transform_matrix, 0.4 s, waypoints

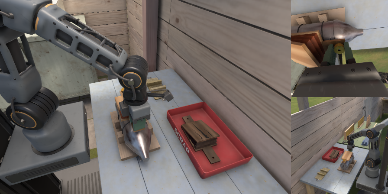R 374 -145 160, 0 0 -100, 7 -100 0, 27. Camera 290 -488 564, 24 73 -64, 95 -32 -1
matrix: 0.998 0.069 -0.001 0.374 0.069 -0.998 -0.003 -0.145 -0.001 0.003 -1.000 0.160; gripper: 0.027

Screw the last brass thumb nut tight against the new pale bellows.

matrix: 0.962 -0.271 -0.002 0.373 -0.271 -0.962 -0.002 -0.144 -0.001 0.003 -1.000 0.160; gripper: 0.042
